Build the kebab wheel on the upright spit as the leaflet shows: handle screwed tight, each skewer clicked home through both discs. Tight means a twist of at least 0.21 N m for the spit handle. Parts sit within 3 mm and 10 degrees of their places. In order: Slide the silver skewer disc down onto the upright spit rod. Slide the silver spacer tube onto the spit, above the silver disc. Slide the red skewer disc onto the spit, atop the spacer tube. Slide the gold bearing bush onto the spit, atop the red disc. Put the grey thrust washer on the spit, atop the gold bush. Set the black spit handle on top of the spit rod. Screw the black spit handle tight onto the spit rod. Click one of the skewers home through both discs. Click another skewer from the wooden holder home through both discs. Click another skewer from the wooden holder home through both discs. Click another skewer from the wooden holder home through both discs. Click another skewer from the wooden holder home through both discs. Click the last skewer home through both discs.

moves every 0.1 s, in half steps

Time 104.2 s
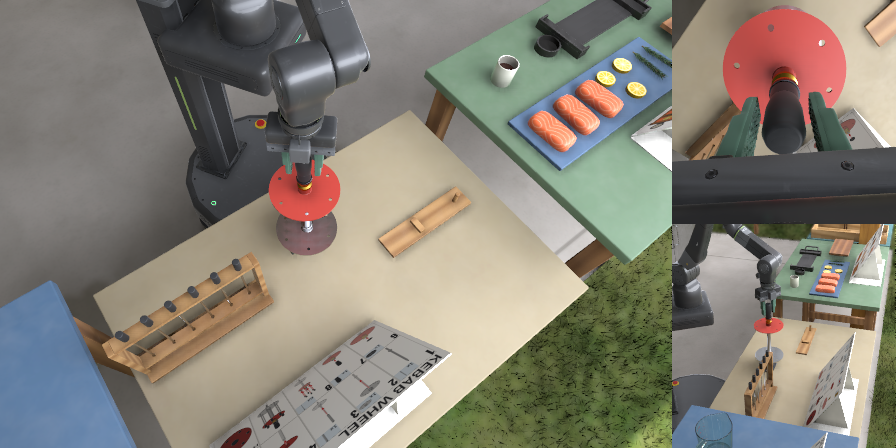C563 R491672368500600500600500494041e474558442

R500498502500392500500
R500498502500392500500
R499498504500392500500
R499498504500392500500
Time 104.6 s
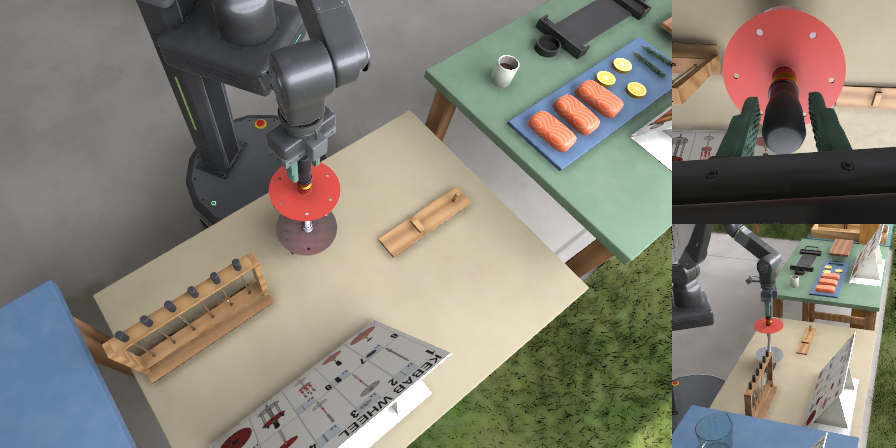C563 R491672368500600500564500577041e474558442

R500498502500392500500
R500498502500392500500
R500500502500392500500
R500500502500392500500
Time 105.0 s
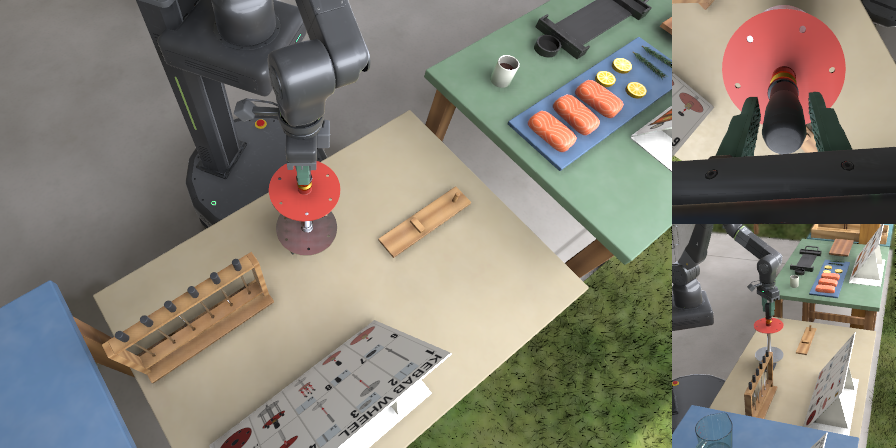C563 R491672368500600500487500599041e474558442

R500498502500392500500
R497498504500392500500
R497498504500392500500
R500498502500392500500
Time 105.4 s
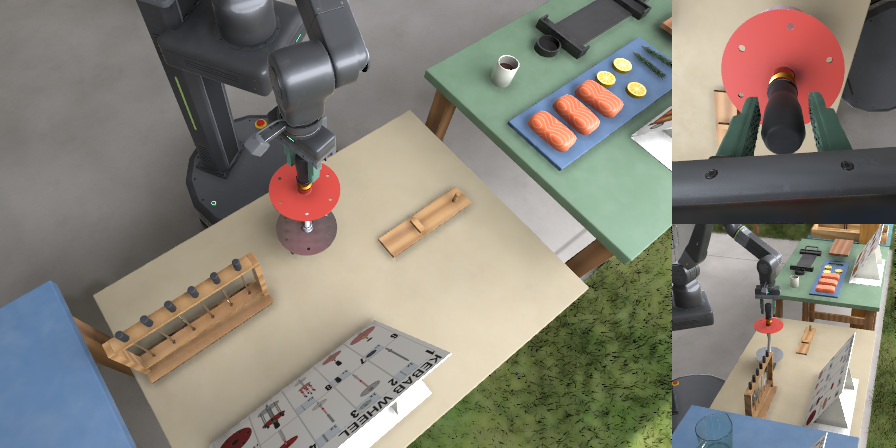C563 R491672368500600500418500558041e474558442

R500498502500392500500
R500498502500392500500
R500498502500400500500
R500498502500438500500
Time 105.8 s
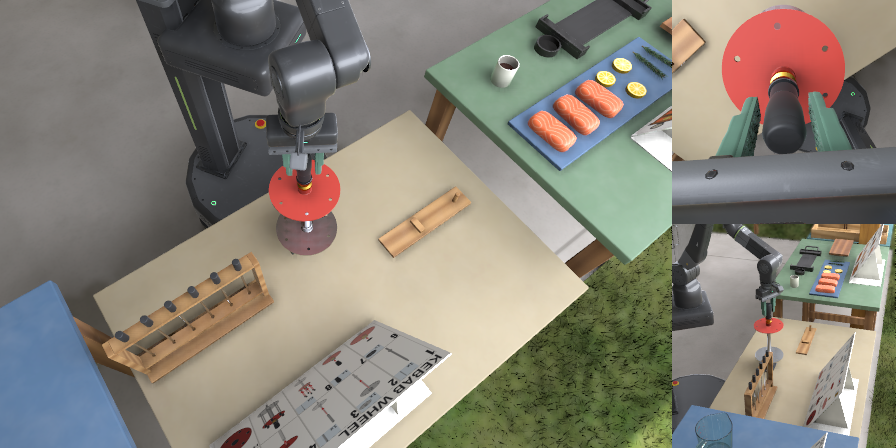C563 R491672368499600500401500486041e474558441

R500498502500478500500
hold
hold
R499500504498500500460
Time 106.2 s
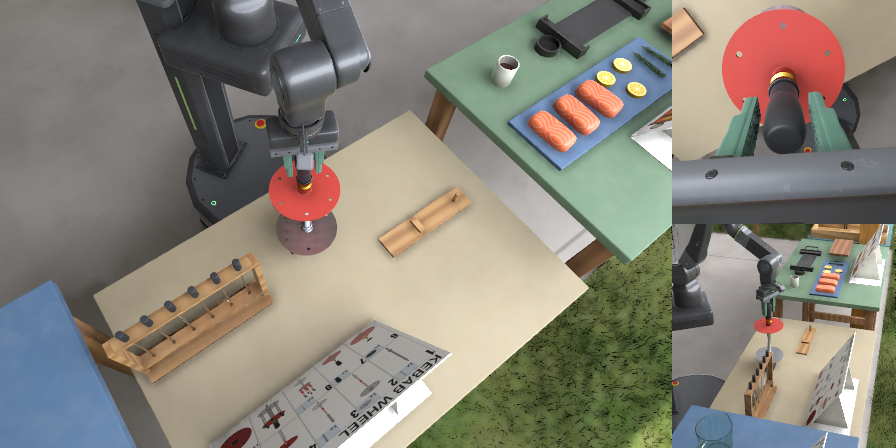C563 R491672368499600500402500482041e474558441

hold
hold
hold
hold
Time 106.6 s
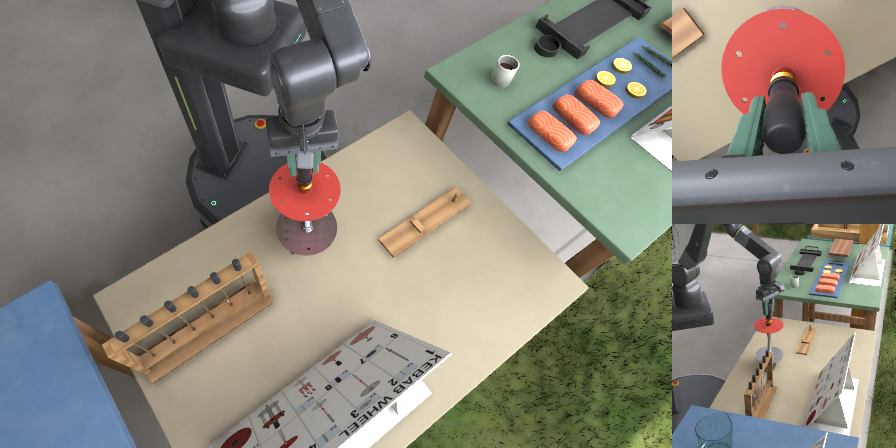C563 R491672368500600500402499482029e474558442

hold
R500498502500508500500
R500498502500546500500
R500498502500588500500
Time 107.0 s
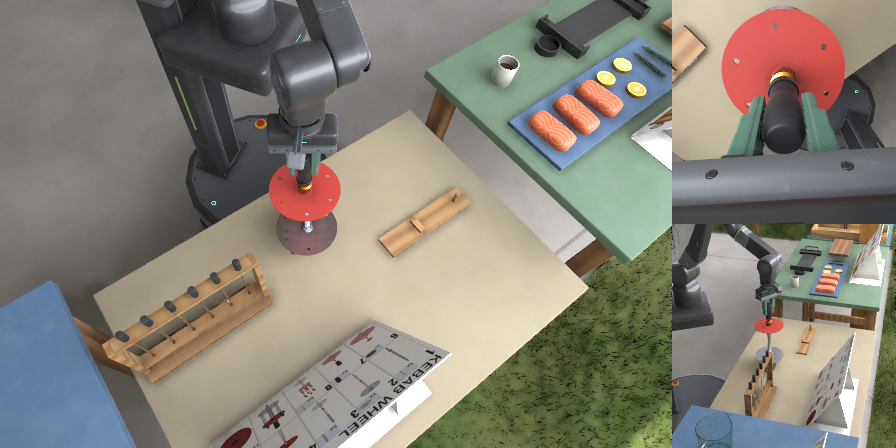C563 R491672368499600500400499506029e474558442

R498498502500606500500
R498498502498608500500
R499498504498608500500
R500498502498608500500
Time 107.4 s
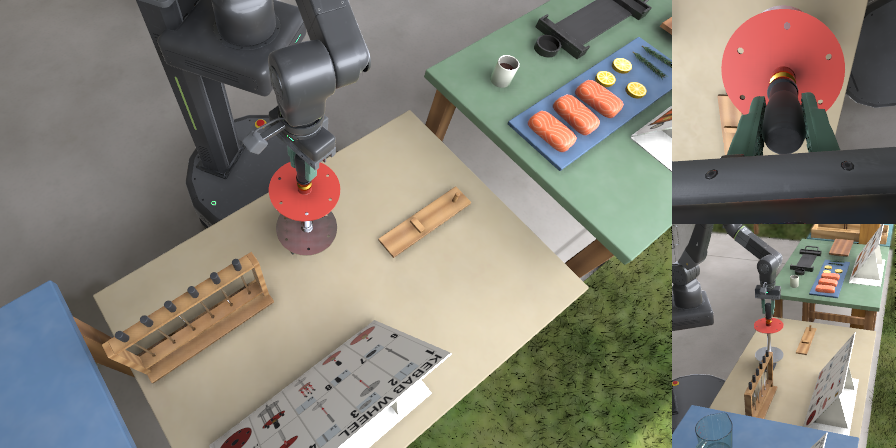C563 R491672369500600500437500577029e474558442

R500498502498608500500
R500498502498608500500
R500498502498608500500
R500498502498608500500
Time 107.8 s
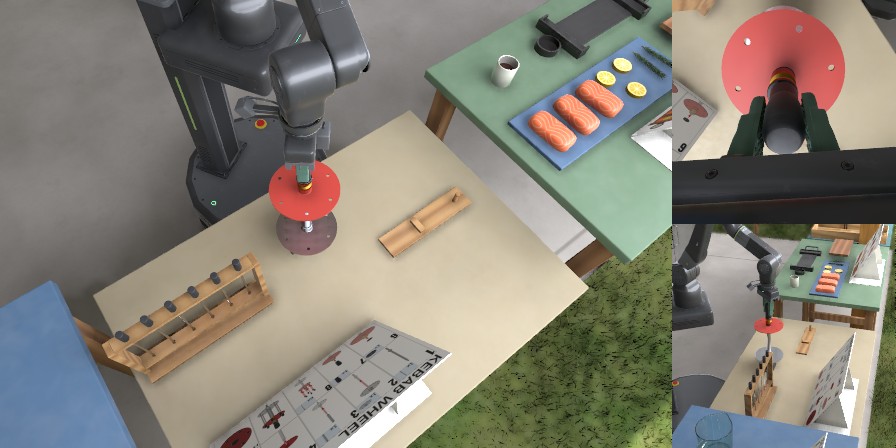C563 R491672369500600500514500599029e474558441

R500498502498608500500
R498498502498608502500
R498496502498608502500
R498496502498608502500
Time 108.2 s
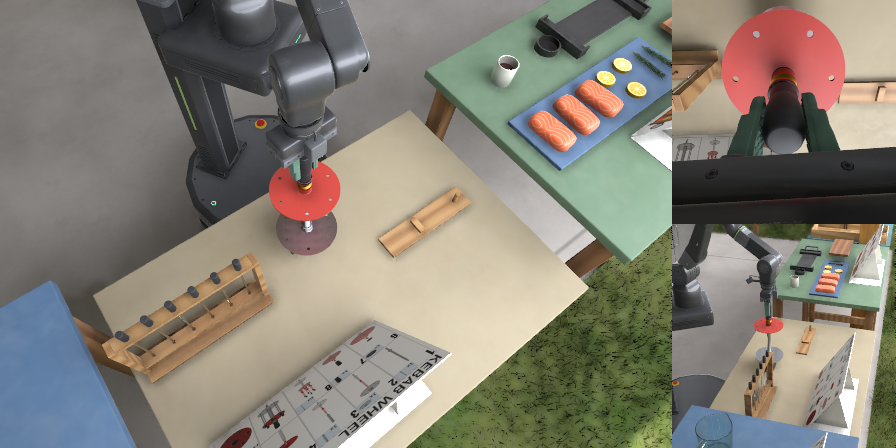C563 R491672369500600500582500557029e474558442

R498496502500608502500
R498496502500608502500
R500496502500608502500
R499496504500608502500
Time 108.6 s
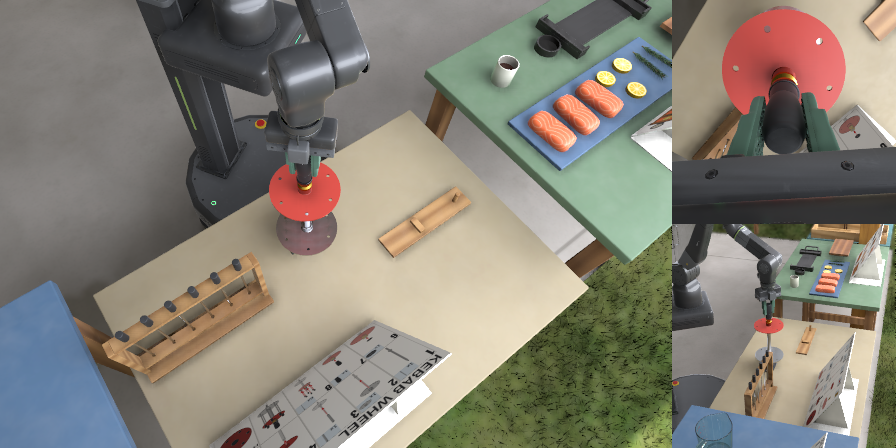C563 R491672368500600500598500478029e474558441

R497496504500608502500
R497496504500608502500
R498496502500608502500
R498496502500608502500
